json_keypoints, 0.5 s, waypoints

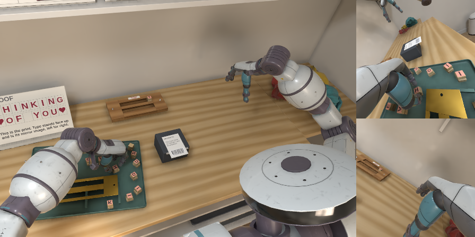R 720 -282 246, 0 0 -100, 100 0 0, 119, tips 21 -14 152, 30 130 154, 6 130 155. L 629 291 41, -1 0 -100, -29 96 1, 15, tips 22 -33 153, 23 -83 155, 9 -55 93. Base. Camera -13 418 1018, 60 -35 -72, -39 -91 12
{"right": {"points": [719.9, -282.0, 365.7, 650.4, -282.0, 245.7, 789.4, -282.0, 245.7], "thumb": [21.3, -13.6, 151.9], "index": [30.0, 129.6, 153.6], "middle": [5.7, 130.3, 154.5]}, "left": {"points": [630.5, 290.6, 161.5, 624.2, 308.0, 41.6, 634.5, 274.4, 41.4], "thumb": [21.7, -33.1, 152.8], "index": [23.0, -82.8, 154.6], "middle": [8.8, -54.5, 93.0]}, "base": [0.0, 0.0, 0.000]}

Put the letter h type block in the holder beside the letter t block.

{"right": {"points": [720.0, -282.2, 365.5, 650.4, -282.2, 245.5, 789.4, -282.2, 245.5]}, "left": {"points": [630.4, 290.6, 158.0, 626.2, 301.7, 38.1, 632.6, 280.5, 37.9], "thumb": [22.4, -44.5, 150.8], "index": [24.9, -71.6, 152.7], "middle": [8.8, -54.0, 90.5]}, "base": [-0.1, 0.0, 0.000]}
